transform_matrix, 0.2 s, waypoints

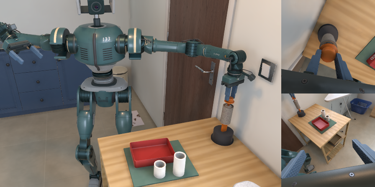R 336 -267 457, 35 75 -56, 93 -36 10, 110. L 337 696 262, 0 0 -100, 56 -83 0, 32. Base. Camera 1453 278 859, -89 -2 -46, -2 100 0
right matrix: 0.125 0.929 0.349 0.336 0.551 -0.357 0.754 -0.267 0.825 0.098 -0.556 0.457; gripper: 0.110
left matrix: 0.830 0.558 0.002 0.337 0.558 -0.830 0.001 0.696 0.002 0.001 -1.000 0.262; gripper: 0.032
base: 0.000 0.000 0.000

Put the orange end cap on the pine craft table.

left matrix: 0.828 0.561 0.002 0.338 0.561 -0.828 0.001 0.692 0.003 0.001 -1.000 0.262; gripper: 0.024
